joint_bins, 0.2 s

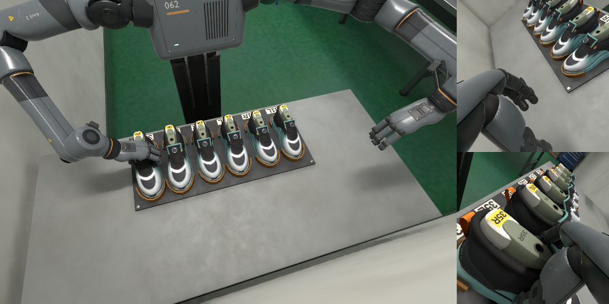R joints -15 85 -24 111 -64 51 83, 315 -276 69, 0 0 -100, -2 100 0, 56, tips 17 7 124, 26 78 125, 6 80 124, -16 83 121. L joints 40 79 -39 60 -65 90 81, 527 453 236, -1 13 -99, -6 99 13, 59, tips 17 -8 124, 27 -84 125, 6 -84 125, -16 -85 121. Torso joints 739. Base. Camera 755 -108 796, -47 15 -87, 28 96 1

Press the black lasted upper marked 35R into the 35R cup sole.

132 124 125 124 126 130 127 109 128 128 128 128 129 128 128 128 128 128 128 128 130 127 127 127 127 129 129 157 128 128 128 128 128 128 128 128 128 128 128 128 128 128 128 128
